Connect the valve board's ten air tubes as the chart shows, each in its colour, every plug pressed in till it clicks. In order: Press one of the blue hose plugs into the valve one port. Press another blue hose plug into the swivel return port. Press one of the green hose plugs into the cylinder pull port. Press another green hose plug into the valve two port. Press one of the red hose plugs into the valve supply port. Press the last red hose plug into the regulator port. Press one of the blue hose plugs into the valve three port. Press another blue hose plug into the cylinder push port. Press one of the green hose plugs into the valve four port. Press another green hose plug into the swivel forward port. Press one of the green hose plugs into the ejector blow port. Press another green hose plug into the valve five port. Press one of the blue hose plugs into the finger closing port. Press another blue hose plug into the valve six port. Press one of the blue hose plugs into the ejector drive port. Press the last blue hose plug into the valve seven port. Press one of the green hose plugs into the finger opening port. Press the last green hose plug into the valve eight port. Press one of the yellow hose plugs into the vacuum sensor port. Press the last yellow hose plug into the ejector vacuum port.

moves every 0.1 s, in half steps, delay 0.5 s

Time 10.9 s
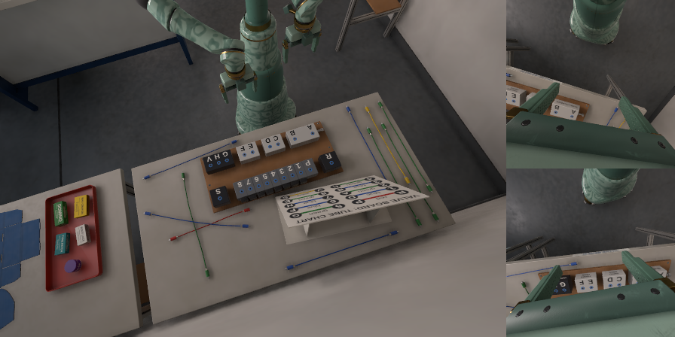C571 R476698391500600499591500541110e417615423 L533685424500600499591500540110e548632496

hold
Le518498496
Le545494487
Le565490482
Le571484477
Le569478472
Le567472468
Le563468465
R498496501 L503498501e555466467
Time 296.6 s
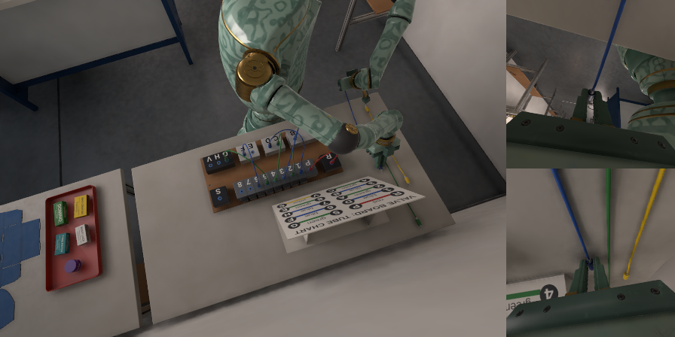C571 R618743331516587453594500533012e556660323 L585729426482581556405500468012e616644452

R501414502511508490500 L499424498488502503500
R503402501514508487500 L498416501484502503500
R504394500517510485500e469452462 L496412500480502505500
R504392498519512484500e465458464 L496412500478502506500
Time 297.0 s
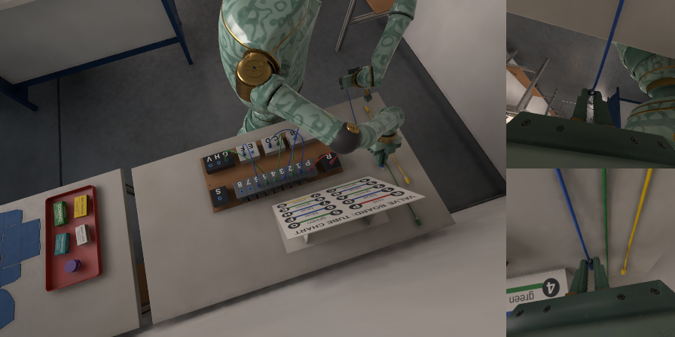C571 R618737333518587454594498533012e555655321 L586724425481581555405500469012e616640453

R503390496521512483500 L496410497478504504500
R503390496521512483500 L496410491478504504500
R500392491522512485500 L492412484476504505500
R498390486524514484500 L491410476475504503500
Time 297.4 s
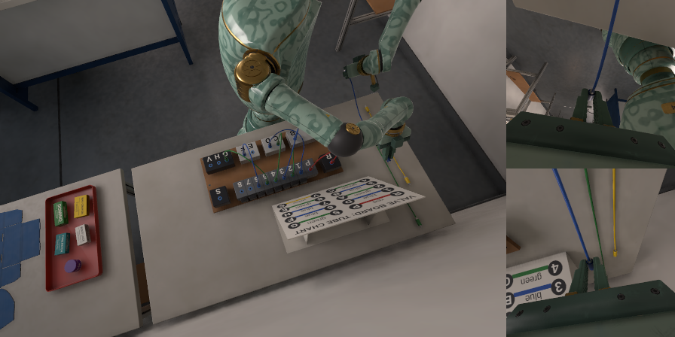C571 R618718333523589460595488528012e550644313 L586707424481586546405495470012e617629463

R495394480528514484500 L487414468473506504500
R493398472528514484500 L482418458470506503500
R492404464530516484500 L479422446470506501500
R488412461533516485500 L477428438468506502500
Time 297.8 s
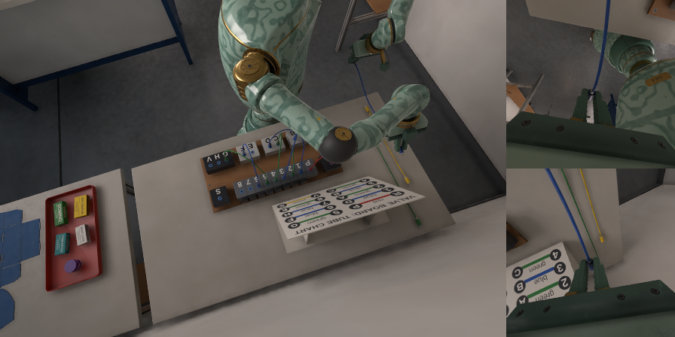C571 R619695332530591471595473516012e542635306 L585688423479593531404487474012e616619474

R487422458537518485500 L474438426463506502500
R485434454540518486500 L469448417461506501500
R482454449544520486500 L468462405457506498500
R480468448547520487500 L466476396456508496500
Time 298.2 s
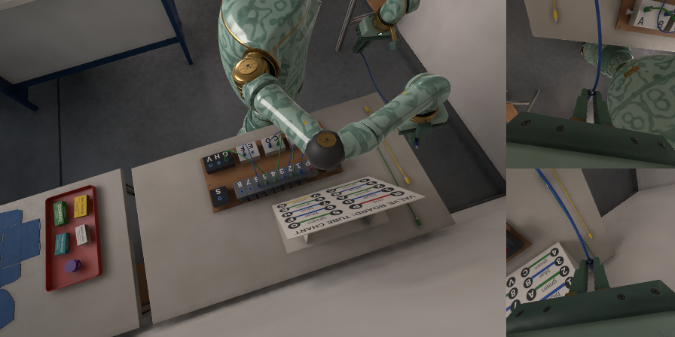C571 R618673327539591486592461500012e532630300 L582670415479597512403481482012e613613478

R478484449548518488500 L466488392456508496500
R476492454546518489500 L469494388456508496500
R472496465543516493500 L475496388458506496500
R466496476540512496500 L482496389462504494500
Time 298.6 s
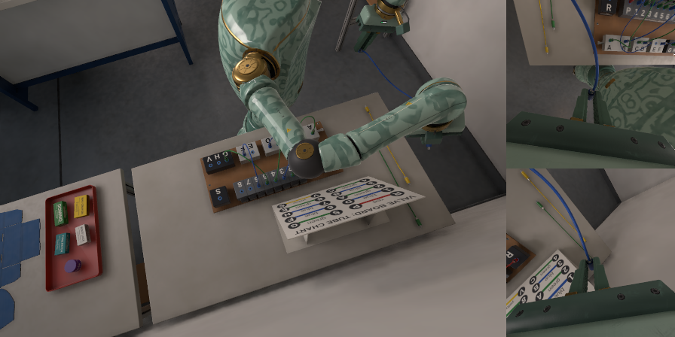C571 R615657318548588505586454476012e521632294 L576658399479597488403478492012e613612473

R463496487539510497500 L491496387463504493500
R459496493537510498500 L498498384465504492500
R458496491538510500500 L496498385465502492500
R460494481538508502500 L491496389467502491500
